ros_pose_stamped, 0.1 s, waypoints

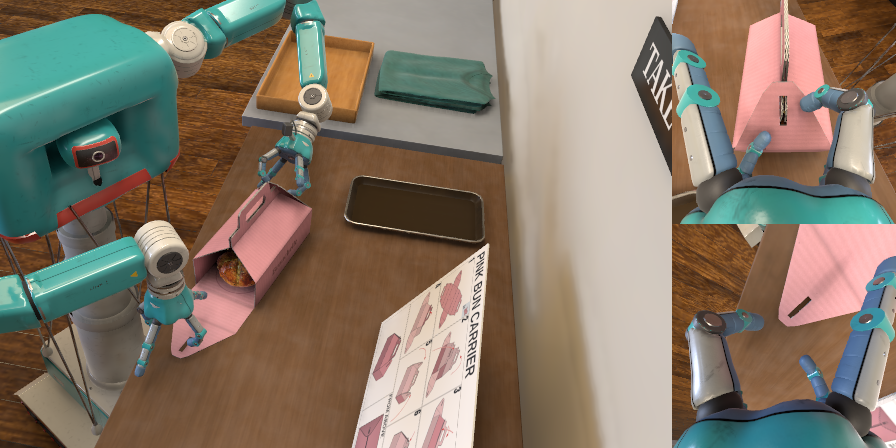R 451 -110 59, 0 0 -100, 96 27 0, 58, tips 0 -36 116, 96 0 108, 0 36 116, -96 0 109. L 345 268 120, 22 -79 -57, -58 -57 58, 47, tips 0 31 112, 95 0 110, 0 -30 111, -95 0 109. Base. Camera 1077 -527 975, -44 61 -66, 77 63 8
right_pose: {position: {x: 0.4509, y: -0.1101, z: 0.0586}, orientation: {x: 0.604, y: 0.797, z: 0.001, w: 0.000}}
right_gripper: {position: 0.0579}
right_thumb: {thumb_x: 0.0000, thumb_y: -0.0356, thumb_z: 0.1163}
right_index: {index_x: 0.0965, index_y: 0.0000, index_z: 0.1084}
right_middle: {middle_x: 0.0000, middle_y: 0.0356, middle_z: 0.1158}
right_ring: {ring_x: -0.0957, ring_y: 0.0000, ring_z: 0.1089}
left_pose: {position: {x: 0.3454, y: 0.2679, z: 0.1201}, orientation: {x: 0.856, y: -0.227, z: 0.234, w: 0.402}}
left_gripper: {position: 0.0475}
left_thumb: {thumb_x: 0.0000, thumb_y: 0.0305, thumb_z: 0.1122}
left_index: {index_x: 0.0952, index_y: 0.0000, index_z: 0.1095}
left_middle: {middle_x: 0.0000, middle_y: -0.0303, middle_z: 0.1111}
left_ring: {ring_x: -0.0955, ring_y: 0.0000, ring_z: 0.1093}
base: {forward: 0.0000, left: 0.0000, turn_left: 0.000}

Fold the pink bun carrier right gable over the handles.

right_pose: {position: {x: 0.4503, y: -0.1043, z: 0.0323}, orientation: {x: 0.604, y: 0.797, z: 0.005, w: -0.009}}
right_gripper: {position: 0.0582}
right_thumb: {thumb_x: 0.0000, thumb_y: -0.0357, thumb_z: 0.1163}
right_index: {index_x: 0.0965, index_y: 0.0000, index_z: 0.1079}
right_middle: {middle_x: 0.0000, middle_y: 0.0351, middle_z: 0.1161}
right_ring: {ring_x: -0.0964, ring_y: 0.0000, ring_z: 0.1079}
left_pose: {position: {x: 0.3454, y: 0.2672, z: 0.1191}, orientation: {x: 0.856, y: -0.229, z: 0.237, w: 0.398}}
left_thumb: {thumb_x: 0.0000, thumb_y: 0.0295, thumb_z: 0.1132}
left_index: {index_x: 0.0963, index_y: 0.0000, index_z: 0.1087}
left_middle: {middle_x: 0.0000, middle_y: -0.0303, middle_z: 0.1109}
left_ring: {ring_x: -0.0967, ring_y: 0.0000, ring_z: 0.1080}
